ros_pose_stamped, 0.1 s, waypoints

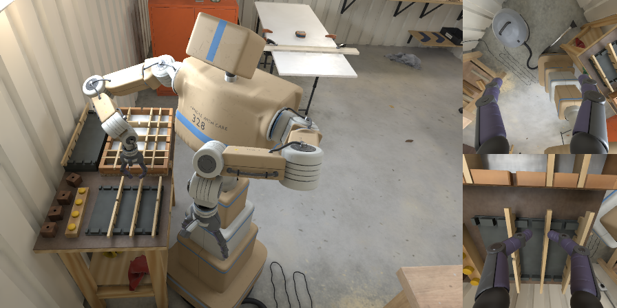R 233 -308 86, 0 0 -100, -64 77 0, 25, tips 0 -21 146, 0 21 146. L 404 211 336, 0 0 -100, 0 -100 0, 126, tips 0 75 146, 0 -74 147. Base. Camera 779 495 1137, -62 -37 -69, -58 81 8
right_pose: {position: {x: 0.2325, y: -0.3082, z: 0.0857}, orientation: {x: -0.338, y: 0.941, z: 0.000, w: 0.001}}
right_gripper: {position: 0.0246}
right_thumb: {thumb_x: 0.0000, thumb_y: -0.0206, thumb_z: 0.1461}
right_index: {index_x: 0.0000, index_y: 0.0206, index_z: 0.1462}
left_pose: {position: {x: 0.4037, y: 0.2110, z: 0.3357}, orientation: {x: -1.000, y: 0.000, z: 0.001, w: 0.000}}
left_gripper: {position: 0.1261}
left_thumb: {thumb_x: 0.0000, thumb_y: 0.0746, thumb_z: 0.1460}
left_index: {index_x: 0.0000, index_y: -0.0740, index_z: 0.1466}
base: {forward: 0.0000, left: 0.0000, turn_left: 0.000}

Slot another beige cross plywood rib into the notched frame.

right_pose: {position: {x: 0.2411, y: -0.2570, z: 0.0854}, orientation: {x: -0.342, y: 0.939, z: 0.027, w: 0.007}}
right_gripper: {position: 0.0248}
right_index: {index_x: 0.0000, index_y: 0.0209, index_z: 0.1461}
left_pose: {position: {x: 0.4033, y: 0.2106, z: 0.3356}, orientation: {x: -1.000, y: 0.000, z: 0.000, w: 0.000}}
